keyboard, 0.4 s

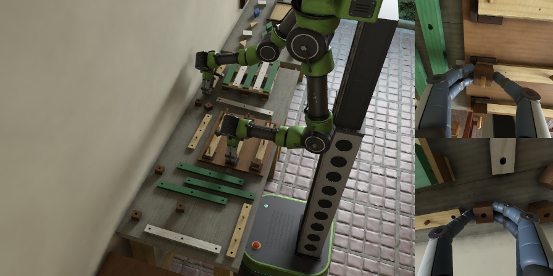R 11 1356 1747, 0 100 0, -41 0 -91, 30, tips 0 -24 146, 12 23 147, -12 23 147. L 114 1335 1254, -2 100 -5, 34 5 94, 30, tips 0 23 144, 12 -24 146, -12 -24 146. Base. Camera 2231, 0 70 71, 100 0 0

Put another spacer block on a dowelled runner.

R> x19 thumb 0 30 -16 index 0 -25 -10 middle 0 -25 -10 L> a1 z6 thumb 0 4 0 index 0 -3 0 middle 0 -3 0
